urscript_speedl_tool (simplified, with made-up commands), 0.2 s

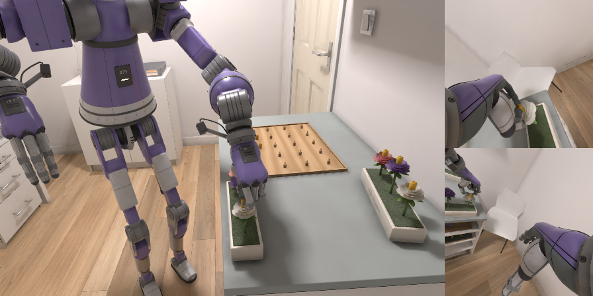R -377 268 485, 0 100 0, 61 0 -79, 96, tips 15 -12 123, 21 106 124, 4 106 125, -13 107 122. L 27 409 492, 0 100 -1, -27 1 96, 2, tips 17 -34 107, 19 -57 109, 6 -45 63, -11 -43 56. Base. Camera 542, -3 47 88, 100 6 0

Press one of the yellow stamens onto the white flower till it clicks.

right: speedl(in_tool([0.000, 0.000, 0.000, 0.00, 0.00, 0.00]), a=5)
right: rq_move(0)
right: set_thumb([0.000, 0.000, 0.000])
right: set_index([0.000, 0.000, 0.000])
right: set_middle([0.000, 0.000, 0.000])
right: set_ring([0.000, 0.000, 0.000])
left: speedl(in_tool([0.000, 0.000, 0.000, 0.00, 0.00, 0.00]), a=5)
left: rq_move(255)
left: set_thumb([-0.010, 0.080, 0.047])
left: set_index([-0.012, -0.074, 0.055])
left: set_middle([0.000, 0.000, 0.000])
left: set_ring([0.000, 0.000, 0.000])
set_base([0.000, 0.000, 0.00])
